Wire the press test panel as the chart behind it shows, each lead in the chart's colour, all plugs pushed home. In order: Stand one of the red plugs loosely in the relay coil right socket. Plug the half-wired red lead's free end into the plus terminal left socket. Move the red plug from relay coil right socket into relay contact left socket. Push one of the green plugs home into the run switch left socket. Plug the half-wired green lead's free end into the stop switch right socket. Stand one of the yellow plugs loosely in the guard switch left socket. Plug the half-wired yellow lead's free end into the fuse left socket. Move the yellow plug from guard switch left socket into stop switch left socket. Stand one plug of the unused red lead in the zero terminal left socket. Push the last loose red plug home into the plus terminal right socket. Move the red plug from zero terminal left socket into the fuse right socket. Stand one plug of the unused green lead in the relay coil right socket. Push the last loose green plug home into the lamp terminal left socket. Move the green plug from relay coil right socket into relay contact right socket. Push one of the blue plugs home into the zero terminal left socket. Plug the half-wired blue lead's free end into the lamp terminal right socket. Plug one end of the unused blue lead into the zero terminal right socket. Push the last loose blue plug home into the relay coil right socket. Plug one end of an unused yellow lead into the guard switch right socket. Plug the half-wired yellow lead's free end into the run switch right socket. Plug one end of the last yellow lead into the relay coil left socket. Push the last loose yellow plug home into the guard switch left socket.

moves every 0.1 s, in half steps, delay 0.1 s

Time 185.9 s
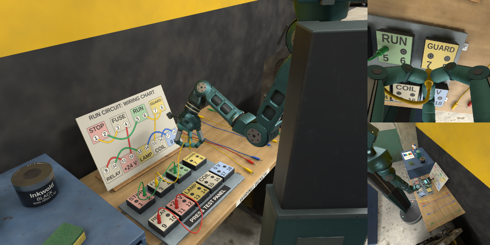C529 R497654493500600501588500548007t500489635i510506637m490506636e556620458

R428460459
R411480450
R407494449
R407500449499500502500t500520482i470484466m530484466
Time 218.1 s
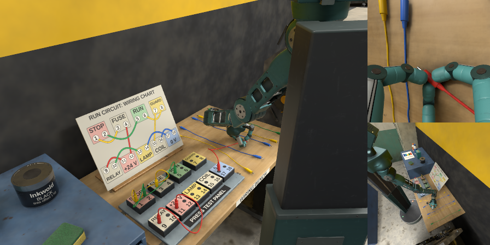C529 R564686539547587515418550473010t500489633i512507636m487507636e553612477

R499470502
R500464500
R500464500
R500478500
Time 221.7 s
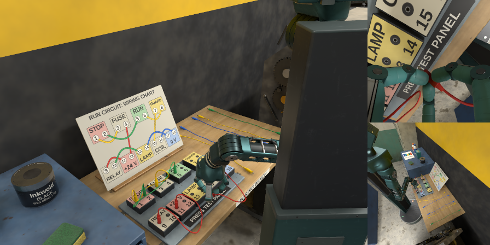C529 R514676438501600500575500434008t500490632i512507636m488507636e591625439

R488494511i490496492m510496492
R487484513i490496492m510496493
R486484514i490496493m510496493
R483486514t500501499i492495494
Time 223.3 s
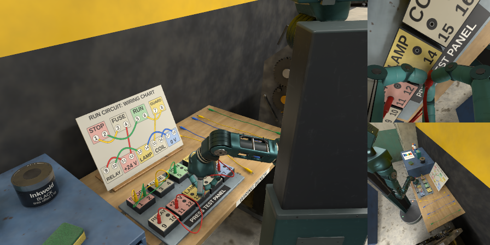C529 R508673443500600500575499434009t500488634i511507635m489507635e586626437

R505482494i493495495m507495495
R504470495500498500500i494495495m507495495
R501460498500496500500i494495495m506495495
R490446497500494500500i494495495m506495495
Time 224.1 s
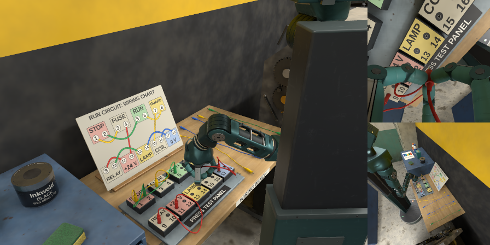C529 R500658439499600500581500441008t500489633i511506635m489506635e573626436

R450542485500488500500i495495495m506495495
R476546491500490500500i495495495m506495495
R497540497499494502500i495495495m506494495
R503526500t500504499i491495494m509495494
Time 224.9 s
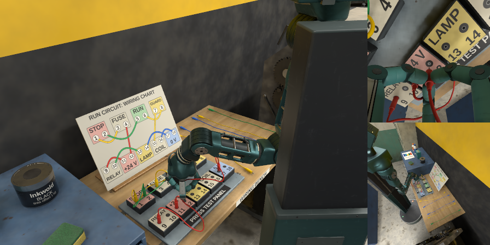C529 R491668437500600499585500448007t500489634i511506635m489506635e570626436

R502508501506500499500t500506496i488493491m512493491
R502516504508498499500t500512492i482490484m519489484
R502516501t500515490i479488480m522487480
R500512497503500500500t500515489i478487479m522487479
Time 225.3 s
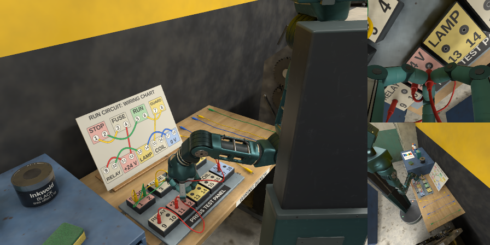C529 R491671437500600503586501449007t500489634i511506635m489506635e570626436

R500510497m523487478
R500508497t500516488
R500508500
R499510502
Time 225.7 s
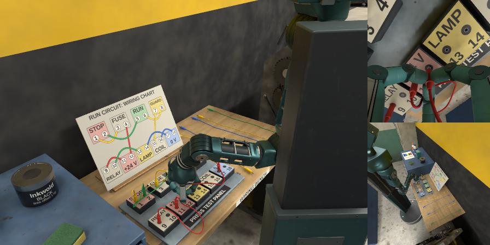C529 R491672436500600504586502449007t500489634i510506636m489506636e571626435

hold
hold
Rt500518485i475485473m526485473
Rt500520483i472484469m528484469
R499510502t500521482i472484468m529483468
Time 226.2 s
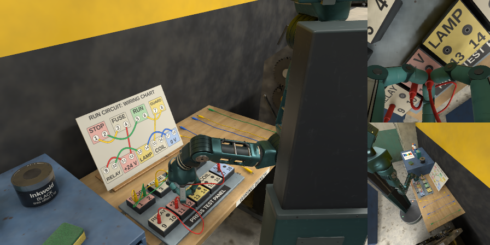C529 R491673436500600504586502449007t500489634i511506636m489506636e570626435

R499516502
R499518502m529483467
R502518501
R502522501
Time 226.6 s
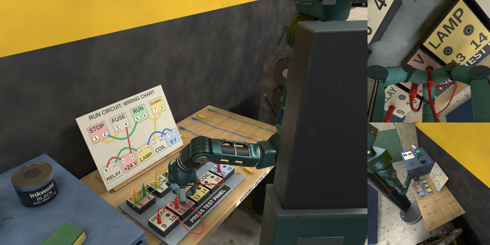C529 R491674436500600504586502448007t500490634i511506636m489506636e571626436

R500526503
R500530503
R499530502
R500526500
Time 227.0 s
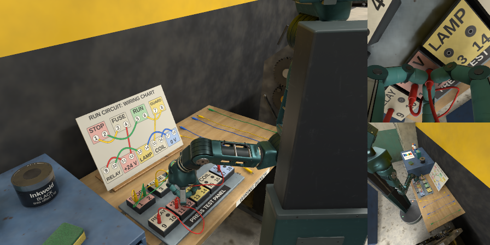C529 R491675437499600504586503449007t500489634i511506635m489506635e571626436

hold
hold
hold
R500516500500500500500t500518485i474485473m527485473
R502506501t500506494i487492487m514492487
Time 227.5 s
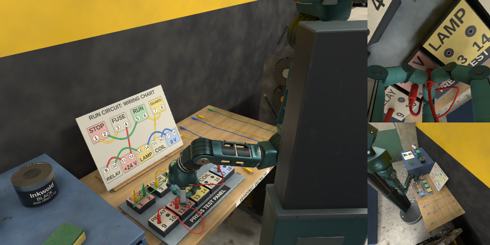C529 R491675437499600504586503449007t500489634i511506635m489506635e571626436

R499500502t500491502i504502499m496502499
R499494502t500485504i511507501m489506501
R500474500t500483505i513508502m487507502
R503452500500502500500t500492501m488507502
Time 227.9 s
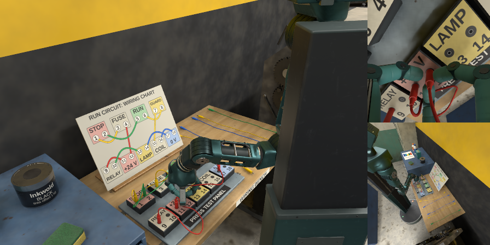C529 R491673437499600504586503449029t500476638i519511636m481511636e571626436

R500428500500512500500i503502501
R502412504500526500500t500501499m499500500
R516408518500540500500m502499500
R532414537498552499500m503498500
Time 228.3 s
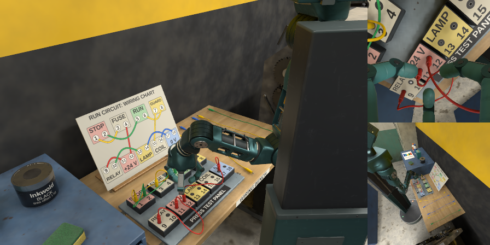C529 R493655438499600504575503434036t500474637i522513637m476514637e566625435

R554444560497558500500
R571474577497558500500
R582492586498556499500
R581500587498556499500
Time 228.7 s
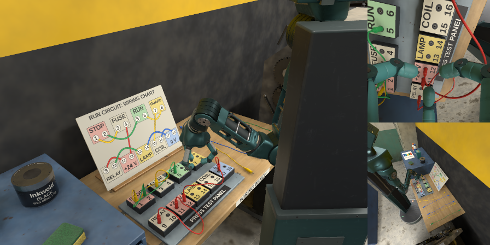C529 R507647454499600501541501409035t500474637i522513637m478513637e569626437

R578502588498558499500
R575506585501558498500
R565522572501552498500
R551538555501546498500
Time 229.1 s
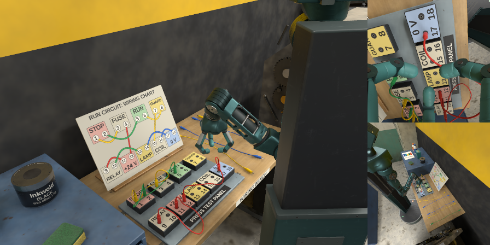C529 R522649471499600500500500400035t500474637i522513637m478513637e576626437

R530546530501536498500
R511542509500524500500
R500526500500512500500
hold
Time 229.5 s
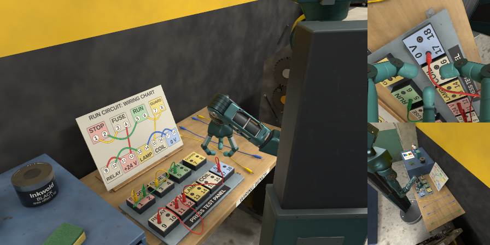C529 R526657475500600500480500402035t500474637i522513637m478513637e579626436

hold
hold
R500516500500476500500
R500532500500450500500
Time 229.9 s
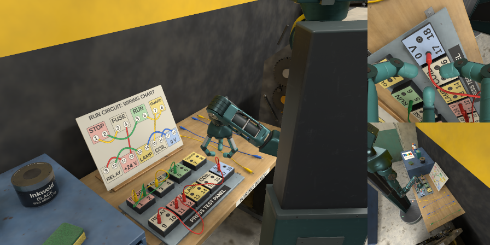C529 R526658475500600500487500401035t500474637i522513637m478513637e580626436

R500538500500442500500
R500536500500442500500
R500536500502442501500
R500536500502446501500t500502500i497498500m503499500
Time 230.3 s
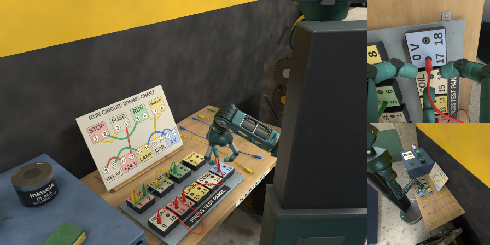C529 R526666475500600500531500405035t500474637i522513637m478513637e589625432

R500540500502464501500t500505500i495497500m504497500
R500540500500482500500m504497500
R500526500t500504500i495497500m505497500
R500510500t500504500i495497500m505497500
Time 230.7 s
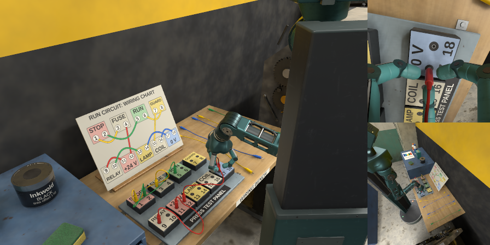C529 R525674475501600500548500412024t500479637i517510637m483510637e592625430

R500502500t500504500i495497500m505497500
Rt500504500i495497500m505497500
Rt500504500i495497500m505497500
Rt500505500i495497500m505497500
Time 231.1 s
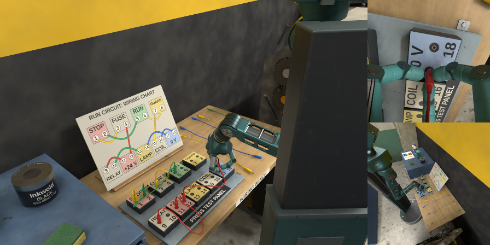C529 R525674475501600500548500412013t500483637i512507637m488507637e592625430

Rt500505499i500500499m500500499
Rt500505500i500500499
R500502500t500504496i492495494m508495494
Rt500513489i479488482m520488483
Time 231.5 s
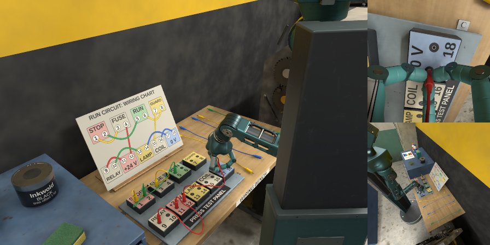C529 R525674475501600500548500412009t500489637i512507637m488507637e592625430

Rt500520481i472484469m528484470
R500498500t500521480i470483465m530483466
R500494500
R498490499t500522480
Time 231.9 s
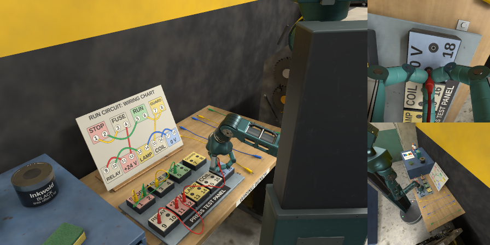C529 R526674475501600500548500412006t500489636i510506637m490506636e592625429

R497484500i469482464
R499482502t500522479m530482465
R500480500
R501480498
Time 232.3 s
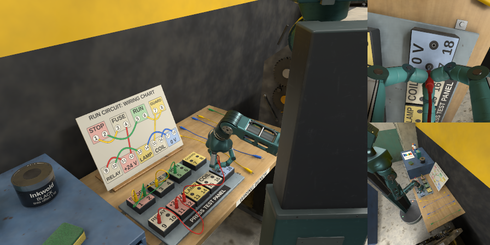C529 R525670475500600500548500412006t500489636i510506638m490506637e591625430

R500488500
hold
hold
hold
R500478500
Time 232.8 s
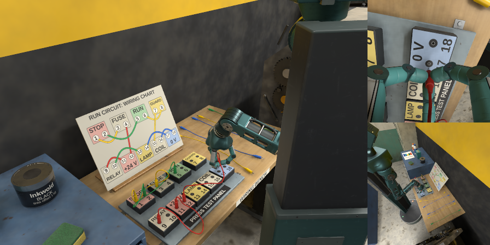C529 R525669475501600500548500412006t500489636i510506638m490506637e591625430

R498452499500498500500
R494430498500492500500
R483420496500486500500
R452434492500482500500
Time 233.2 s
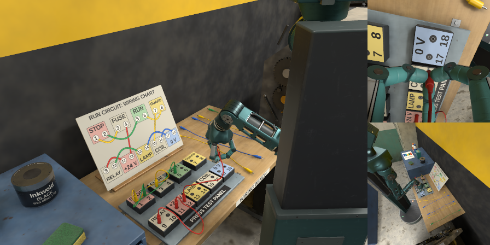C529 R525657475500600500551500414006t500489636i510506638m490506637e586625433

R421456489500480500500
R405478486498480499500
R398492486497480500500
R396498484499478502500
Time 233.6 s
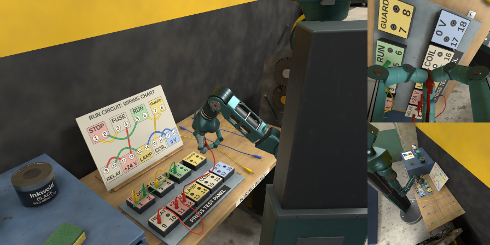C529 R510649472500600501562500422006t500489636i510506638m490506637e573626438

R399500484500478500500
R401500485499480502500
R401502485499480502500
R405518486500478503500
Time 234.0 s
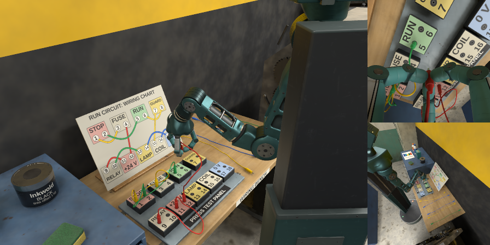C529 R485649468501600500575499434006t500489636i510506638m490506637e552622443

R419540488500480503500
R450564492500482503500
R480580496500484503500
R498572499
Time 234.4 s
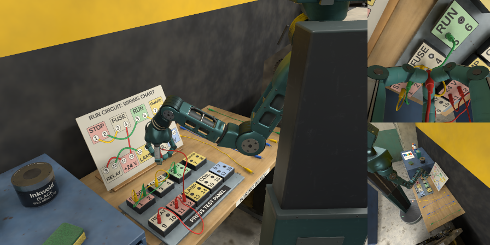C529 R470659466501600500584499446006t500489636i510506638m490506637e547620443

R506554499
R508532496
R512514492
R513502490
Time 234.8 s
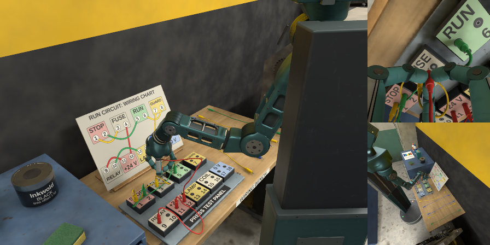C529 R471669465500600500585500448006t500489636i510506638m490506637e550621442

R512498492
R508498494
hold
hold
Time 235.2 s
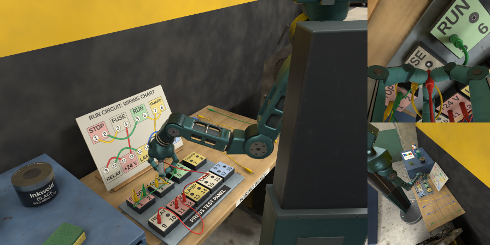C529 R473669464499600500585500448006t500489636i510506638m490506637e552622442

hold
hold
hold
hold
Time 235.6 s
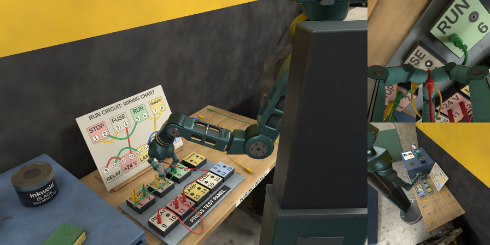C529 R472669464500600500585500448006t500489636i510506638m490506637e552622442

hold
hold
R498508506499500494500
R498516509498500490500
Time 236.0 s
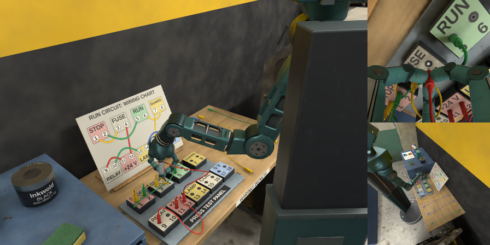C529 R472669464500600500585500448006t500489636i510506638m490506637e551621442

R499516504498500493500
R500510500
R500508497
R501508496
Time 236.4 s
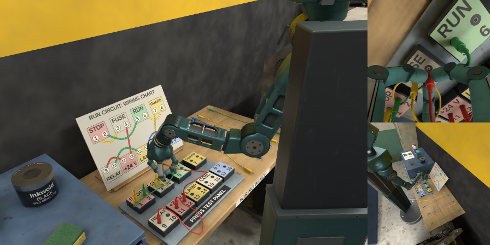C529 R472672464504600499585496448006t500489636i510506638m490506637e549621443

R501508498
R502508501
R500506503
hold
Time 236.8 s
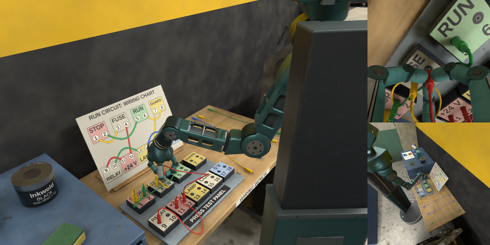C529 R472673464504600499585496448006t500489636i510506638m490506637e549621443

hold
hold
R500508503
R500512503
R500514503
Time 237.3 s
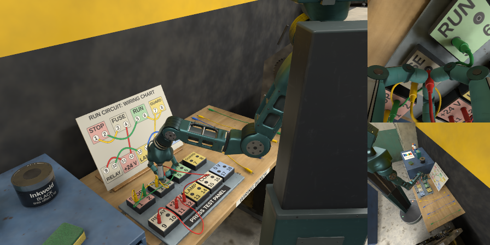C529 R472674464504600499585496448006t500489636i510506638m490506637e549621443

R500516503
R500518503
R500520503
R500520503
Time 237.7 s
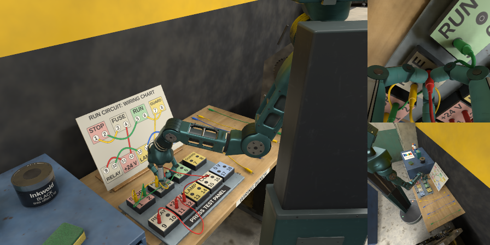C529 R472676464504600499585496448006t500489636i510506638m490506637e549621443

R500520503
R500522503
hold
hold
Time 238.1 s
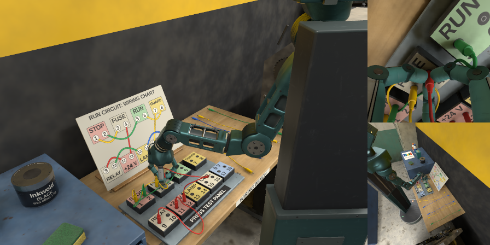C529 R472676464503600499585497448006t500489636i510506637m490506637e549621443

R500512503t500520482i471484468m528484470
R500502503500500500500t500507491i485491484m515491485
R500498503t500492499i504502496m496502497
R500490503t500485502i512507499m488507500
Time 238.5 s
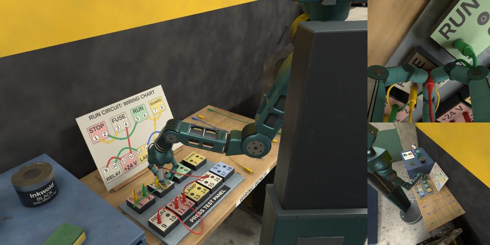C529 R472676464504600499585496448007t500489635i510506637m490506636e550621442

R500466503t500484504i514508500m487508501
R502444501t500491502i513507502
R500422503500506500500t500498499i509505501m496502501
R503410505500512500500t500495499i500500501m503499500
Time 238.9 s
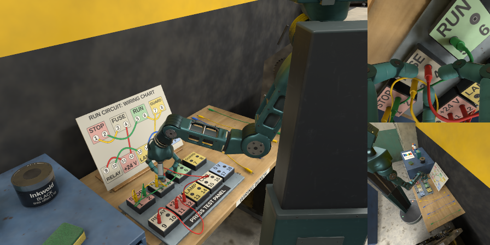C529 R472670464503600499585497448035t500474638i522513636m478513636e550621442

R520412519500518500500t500501499
R541426539498520499500t500507500i496498500m504498500
R558450558498522499500t500507500i496497500m503498500
R571474568501522498500t500504500i496497500
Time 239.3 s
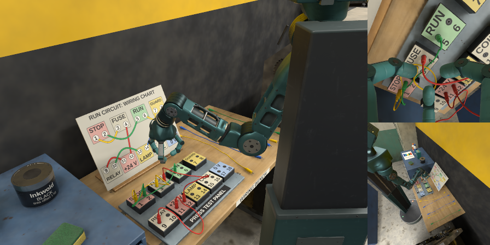C529 R478650470503600499577497436031t500477636i522513636m481511636e549620445

R574492574501522498500t500500499i497498498m503498498
R574502574500522497500t500508495i488493492m512493492
R572506570498522499500t500500499i498499499m501499499
R567506566500520500500t500505497i492495496m507496496
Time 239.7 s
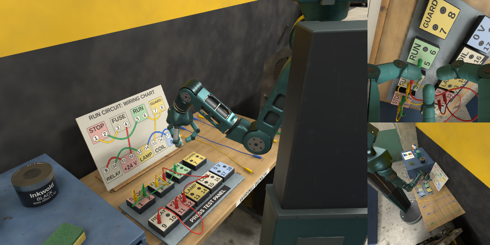C529 R494648487503600498565496424015t500482634i514508632m488507632e556622449

R555504553501516498500t500497503i505503504m494504504
R539504537501512498500m495503504
R519502521i505503504
R505500507
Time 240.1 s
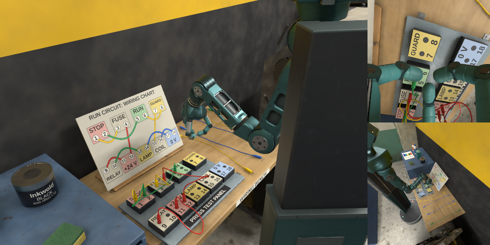C529 R505649497503600497556496417022t500480636i516510635m484509636e560623450

R500500500
hold
B500500499
B501500492
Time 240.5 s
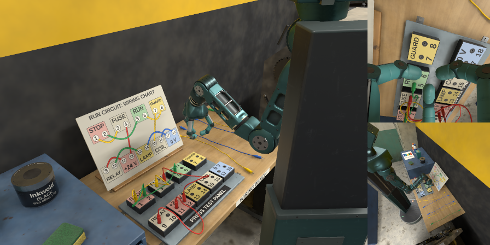C529 R505649497503600498556496417024t500479636i517510637m483510636e560623450

B503500480
R502500501500502500500 B505500464
B506500451
B507500441
